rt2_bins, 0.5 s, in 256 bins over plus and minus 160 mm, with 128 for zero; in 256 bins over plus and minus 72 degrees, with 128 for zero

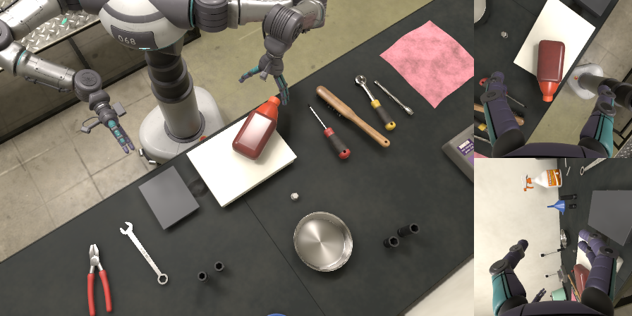R 386 51 192, 68 70 -20, -14 -14 -98, 60, tips 0 -36 96, 8 35 97, -8 35 97. L 208 347 238, 36 -12 -93, -30 -95 0, 83, tips 0 59 91, 8 -58 92, -8 -58 92. Camera 651 369 965, -34 -7 -94, -19 98 0

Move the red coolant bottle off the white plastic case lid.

0 128 128 98 128 128 128 72 128 128 128 128 128 128 128 128 128 128 128 97 128 128 128 0 128 128 128 128 128 128 128 128 128
